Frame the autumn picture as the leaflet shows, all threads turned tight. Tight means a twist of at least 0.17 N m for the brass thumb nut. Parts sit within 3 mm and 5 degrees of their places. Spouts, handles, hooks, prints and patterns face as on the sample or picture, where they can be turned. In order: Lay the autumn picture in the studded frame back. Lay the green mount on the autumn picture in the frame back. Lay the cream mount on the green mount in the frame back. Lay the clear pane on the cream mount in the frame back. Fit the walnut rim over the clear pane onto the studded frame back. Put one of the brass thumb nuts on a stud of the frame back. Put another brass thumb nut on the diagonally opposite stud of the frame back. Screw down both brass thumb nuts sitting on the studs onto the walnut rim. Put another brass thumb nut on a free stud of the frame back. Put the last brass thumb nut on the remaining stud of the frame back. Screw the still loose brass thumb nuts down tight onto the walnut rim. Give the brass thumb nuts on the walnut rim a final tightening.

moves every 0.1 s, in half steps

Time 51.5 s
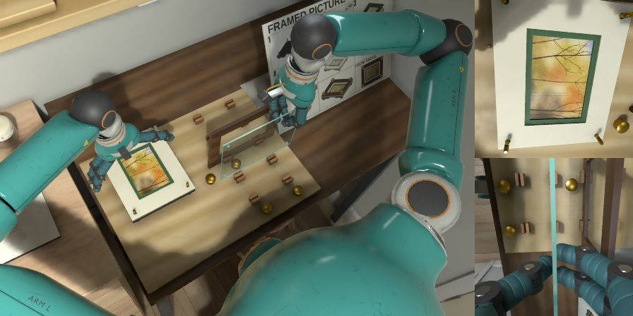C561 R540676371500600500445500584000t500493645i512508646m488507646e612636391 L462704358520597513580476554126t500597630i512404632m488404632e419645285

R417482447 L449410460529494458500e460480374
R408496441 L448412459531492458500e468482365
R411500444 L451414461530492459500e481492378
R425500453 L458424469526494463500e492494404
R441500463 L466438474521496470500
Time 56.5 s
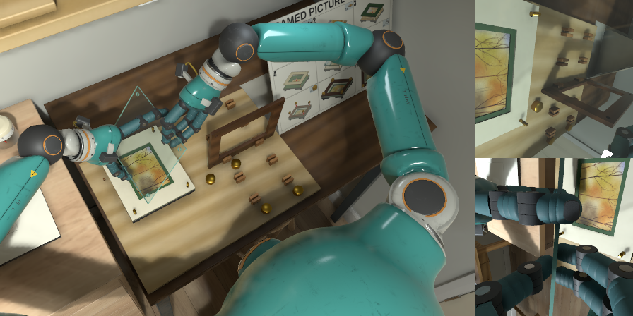C561 R483681359448574458558567546000t500493645i512508646m488506646e587649395 L470696364564564543548424543126t500590635i512412638m488412638e413656267

Lt500494504i500503501m500503502
Lt500493504
hold
Li500503502m500505502
hold
R500500500t500512494i500488494m500490495
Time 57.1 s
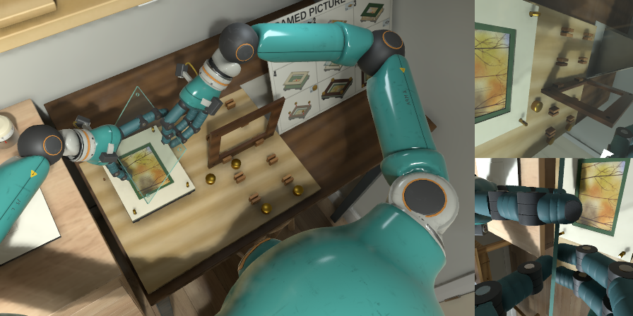C561 R483681359448574458558567546000t500493645i512508646m488506646e587649395 L470696364564564543548423543126t500588636i512412637m488412637e413655267

Rt500501500i500499500m500499500
Rt500498500i500501500m500501500
Rt500497500i500502500m500503500
Rt500497499i500503499m500504499
R501498501t500492500i500508500m500509500
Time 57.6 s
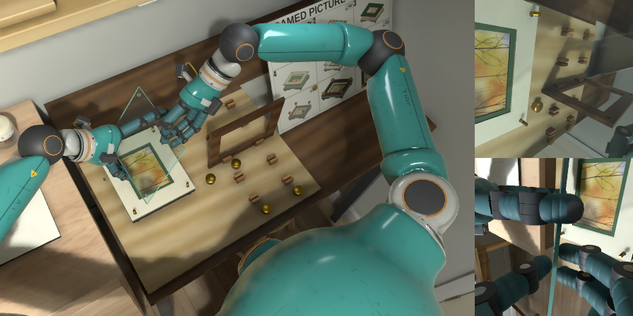C561 R483681359447574458558567546004t500489645i512512646m488509646e587649395 L470696364564564543548424543126t500588637i512412637m488412637e413655267

R506494503t500492500i500508500
R510488507t500489500i500510500m500511501
R518476513i500506500 L500502500499500501500
R530460524501500499500t500495500 L499504499496500507500e501484504
R544456533507490499500 L499508499493502516500
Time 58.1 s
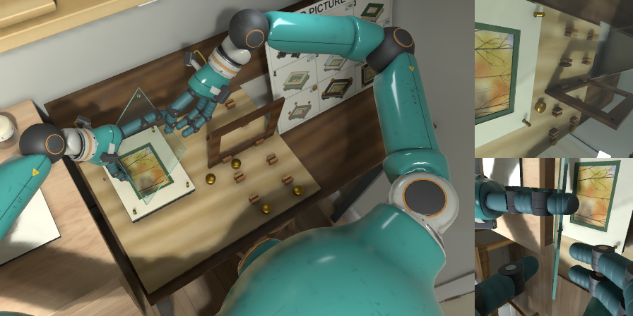C561 R488674364448575459558567548027t500477645i512522646m488521647e591647395 L469697364561567541551426544126t500588637i512412637m488412637e413654268

R556466537516472496500 L497512497489502525500
R562486537523456494500 L497520497483504534500
R562500534528448495500e507488499 L497522497479504541500
R561508533531444495500e506482497 L496524499477504545500
R561510533534442495500e506484497 L496524496478504547500
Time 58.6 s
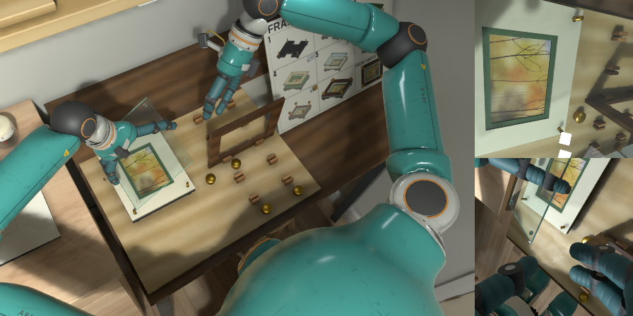C561 R505673373470587460531548582027t500477645i512522646m488522647e595643395 L468703363535590525574457552126t500588637i512412637m488412637e416646278

R561510530534442495500 L496526499480504545500
R561514530533442493500 L497534497479504544500
R559510532533444493500 L499536499480504539500
R561510530533444493500 L500540500484502532500
R559510529531444495500 L501536501490502524500
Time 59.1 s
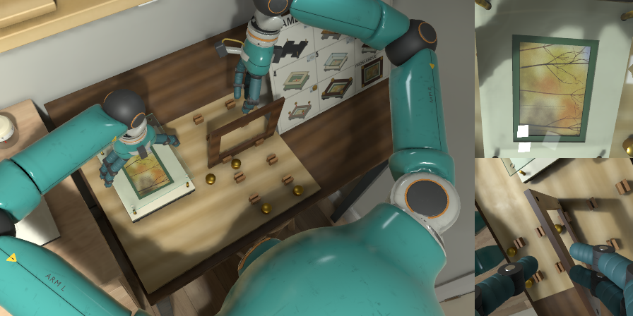C561 R522676382492597479483520597027t500477645i512522646m488522647e598640394 L467714362501600508584495553126t500588637i512412638m488412637e425642295

R559512529533442496500 L501526501493502516500
R558514527531446495500 L501514501497502508500m500505503
R551516523525456495500 L500506500499500504500
R532518516518470496500
R516522507509484497500
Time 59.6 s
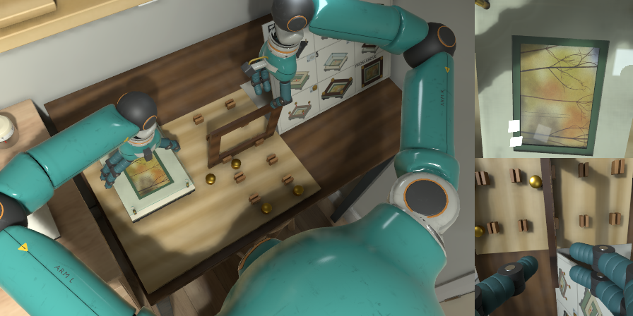C561 R535680389500600500447500585027t500477645i512522646m488522647e607640393 L467717362495600505585501553126t500588637i512412638m488412637e428643299

R504520501
hold
hold
L501498499
hold
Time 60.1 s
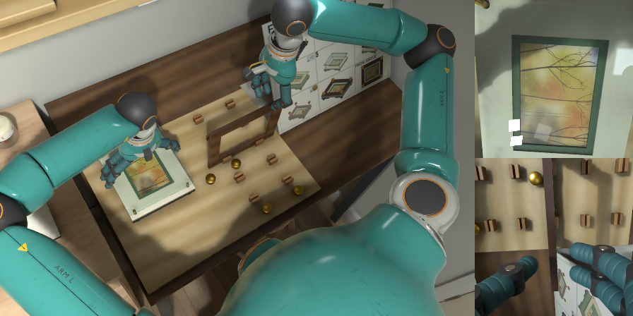C561 R535682389500600500446500584027t500477645i512522646m488522647e608641393 L467717362495600505585501553126t500588637i512412638m488412637e428643299

R500504500 L500502500500500497500
R500514500 L501508499500500494500
R500526500t500505500i500496500m500495500 L501512499499500493500
R501538499 L501514499e500502500
R501538499i500496500m500495500 L500516500
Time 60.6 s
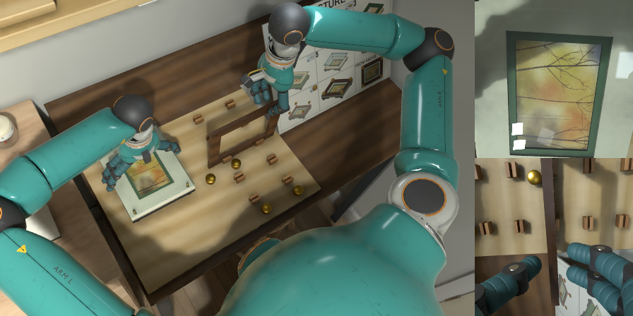C561 R535689389500600500446500584020t500481645i512519646m488518647e609644393 L467719362499600505585498553126t500588637i512412638m488412637e427644298

R500528500t500505500i500496500m500495500 L500518500
R500518500t500505500i500496500m500495500 L499520499
R500508500501498501500i500496500m500495500 L500518500
Rt500505500i500496500m500495500 L500514500
R500500500500500500500t500505500i500496500m500495500 L500508500
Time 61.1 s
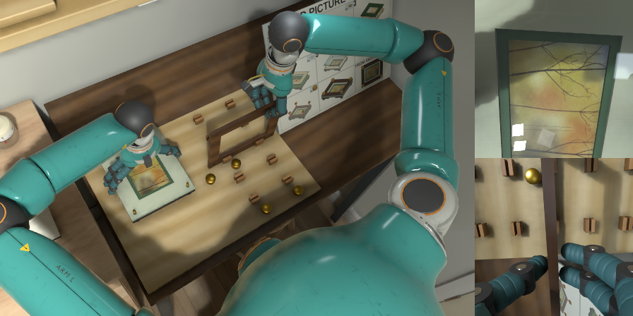C561 R535692389500600500445500584008t500487645i512514646m488511647e610645393 L467724362499600505585498553126t500588636i512412638m488412638e427646299

Ri500496500m500495500
Rt500499500i500496500m500499500
Rt500499500i500496500 Lt500495503i500502501m500505503
Ri500495500
Rt500502499i500500499m500498499
Rt500512495i500494497m500490496 L500498500
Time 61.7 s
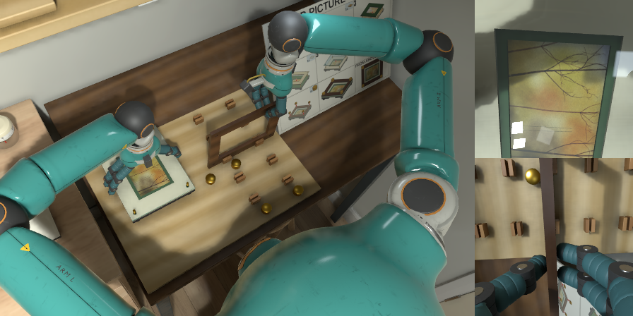C561 R535692389500600500446500584006t500487646i512510646m488510647e609645393 L467724362499600505585498553126t500588637i512412638m488412638e427646299

Rt500522489i500486493m500483492
Rt500527484i500480490m500478489
Rt500525485
hold
Rt500524486 Lt500496502m500504502
L500498500499500499500t500499501i500501500m500501501
Lt500501499i500499499m500499499
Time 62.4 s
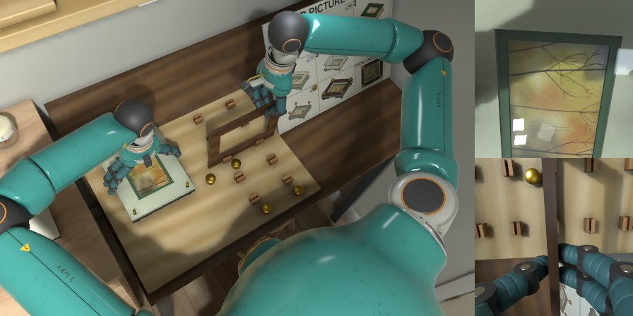C561 R535692389500600500446500584002t500490645i512509646m488509646e609645393 L467724362500600504585498553126t500589636i512412637m488412637e427646299

Lt500502498i500498498m500498498
R500498500 L500498500t500503497i500496497m500497497
R500490500 L500490500501500501500t500504497i500495497m500496497
R500478500 L499476499i500495497m500495497
R500460500 L497454497501500499500t500503498
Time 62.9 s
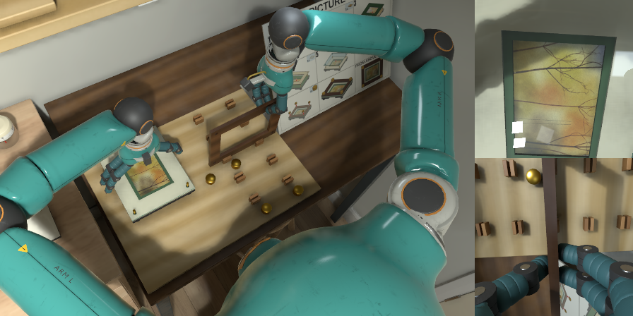C561 R535689389500600500446500584002t500490645i512509646m488509646e609644393 L467720362499600505585498553126t500593633i512406634m488407634e427645298

R497444497e494470497 L493436493504500493500
R487434490 L477422483511498480500t500502499
R469434480e462466501 L462414470519496468500t500505496i500495497m500495497
R439456461e436470504 L451414461524494459500
R417480447e417464501 L448416459527494456500
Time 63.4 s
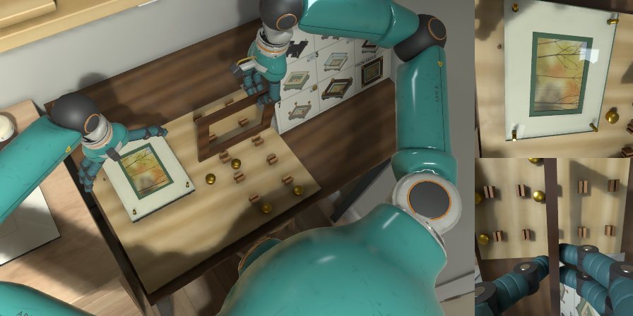C561 R526675383500600500446500584002t500490645i512509646m488509646e600636393 L459698355524595521579468553126t500598629i512403632m488403632e417639278

R408496441e407470497 L449418460527494456500i500498499
R411498444 L452420463527494456500
R425500453 L456428467524496459500
R442500464 L463442471520496466500
R461500474 L476458481514496477500
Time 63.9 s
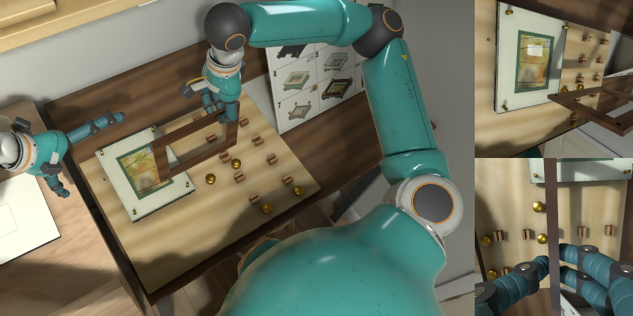C561 R506674370500600500446500584002t500490645i512509646m488509646e577632391 L448678347552574543558433546126t500599628i512401631m488402632e413639249

R476500484 L486474489509498486500
L493488496
R497500500
R500500500499500501500
hold
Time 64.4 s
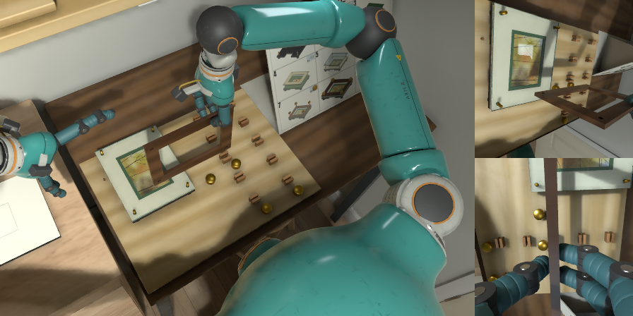C561 R504674368500600500446500584002t500490645i512509646m488509646e574632390 L446676346555571545555429544126t500599628i512401631m488402632e413639245

hold
hold
hold
L503502500
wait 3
R497500500497506500500
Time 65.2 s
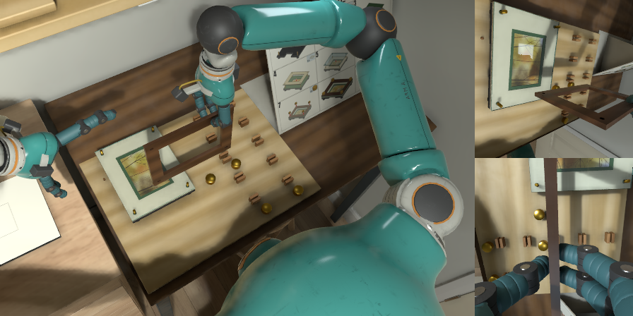C561 R504674368500600500446500584002t500490645i512509646m488509646e574632390 L447676346555571544555429544126t500599628i512401631m488402632e413639245

R493500499493514501500
R487500496483528503500
R482500493476542504500
R476502493469554505500
R472502491465560507500e516516507
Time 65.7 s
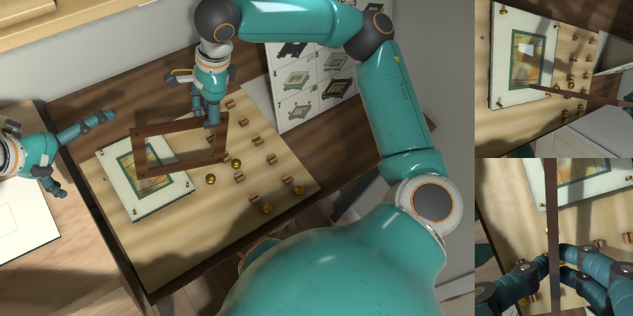C561 R499675367495598483474515595002t500490645i512509646m488509646e574635391 L447676346555571544555429544126t500599628i512401631m488402632e413639245

R472504491465564507500 L507504504
R473504490465564507500 L515510510
R472508489465562507500 L528520520
R472512489465562507500t500523487i500480490m500478489 L538526530e500504534
R470516487465562507500 L544530533
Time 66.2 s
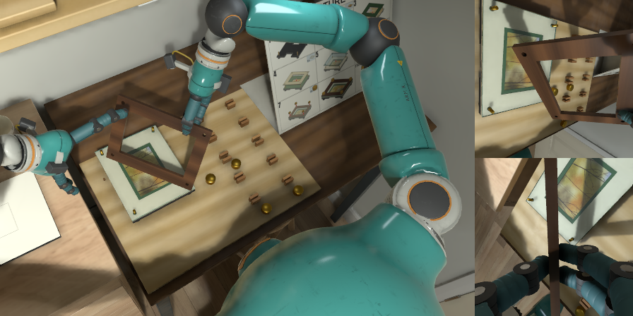C561 R491676363472588461528546584002t500490645i512509646m488509646e581641394 L452680350555571544555429544126t500599628i512401631m488402632e413640250

R470518487466560505500 L542528531
R473516487469552505500e527516504 L531520523
R477514489475544505500 L520512514
R484510493482532504500 L511506506
R492506494489520503500
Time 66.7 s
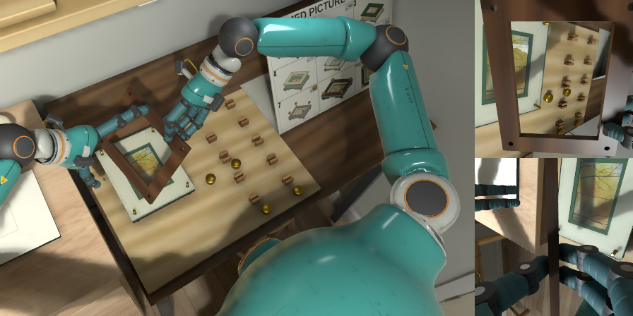C561 R484680360450575458556566550002t500490645i512509646m488508646e587646395 L460685355555571544555429544126t500599628i512401631m488402632e413642256

hold
R499500499
R499500501500500500500
hold
hold
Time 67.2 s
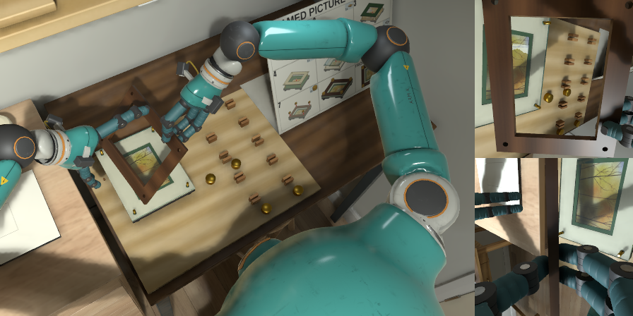C561 R483680360448574458558567546002t500490645i512509646m488508646e588646395 L460685355555571544555429544126t500599628i512401631m488402632e413642256

hold
L499500501
L499498501
hold
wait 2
L504506504499500499500
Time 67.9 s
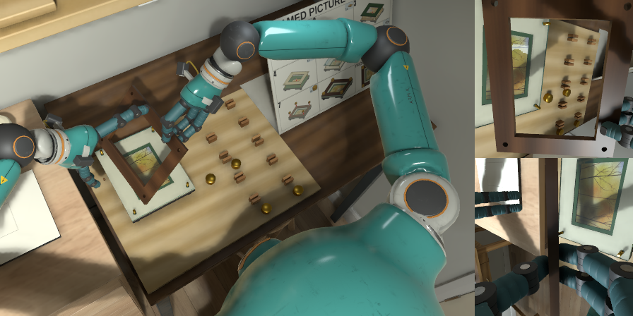C561 R483680360448574458558567546002t500490645i512509646m488508646e588646395 L460684356555571544555429544126t500599628i512401631m488402632e413642256

L510514510499502496500
L518524519499502493500
L524532524499502493500
L527534524497502494500
L524530521t500496504i500504503m500505503
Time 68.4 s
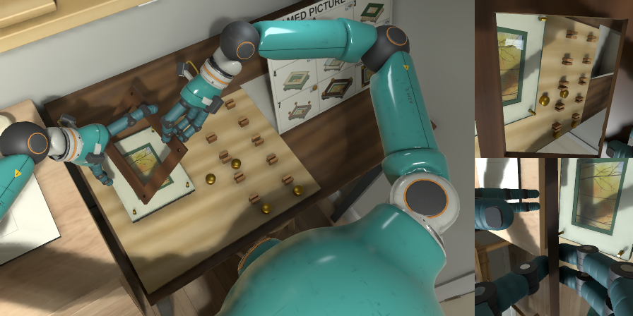C561 R483680360448574458558567546002t500490645i512509646m488508646e588646395 L465691360559569542552427544126t500599628i512401631m488402632e413647263

L520524517t500488510i500512508m500513508
L513516510t500488510i500512508m500513509
L507508504t500492506i500510506m500511507
Lt500498501i500507505m500501501
Lt500495502i500505502m500503501
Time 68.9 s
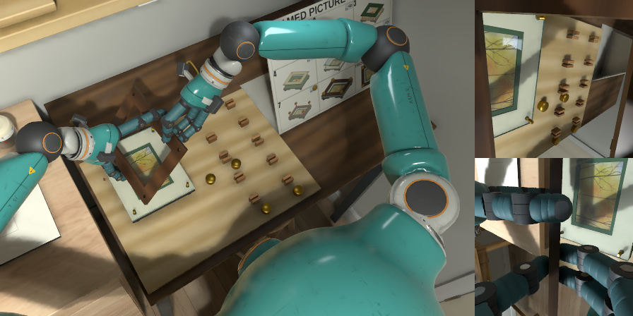C561 R483681360448574458558567546002t500490645i512510646m488508646e588646395 L468695363560568542552427545126t500590636i512412638m488412638e413649266

Lt500491505i500507503m500506502
Lt500488507i500508504m500508504
Rt500523488i500479489 Li500508504
Rt500518491i500484492m500484492
Rt500506498i500494498m500494498 L500500500500500500500m500508504
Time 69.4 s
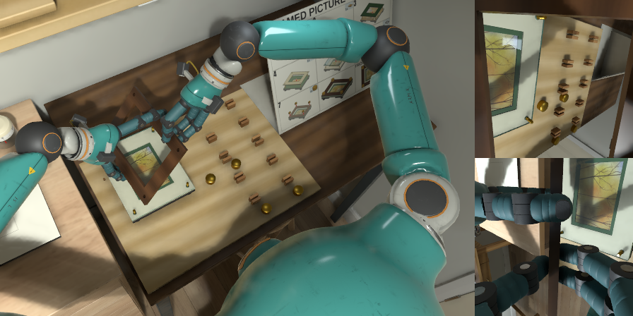C561 R483681360448574458558567546002t500490645i512510646m488508646e588646395 L468694363560568542552427545126t500588637i512413639m488413638e413649266

R500500500501500501500t500499500i500501500m500501500 Lt500490505
Rt500498500i500502500m500502500
R500500500500500500500t500497500i500503500m500503500
Rt500496499i500503499m500504499
R501498501i500503500m500506500
R507490504t500489500i500511500m500513500
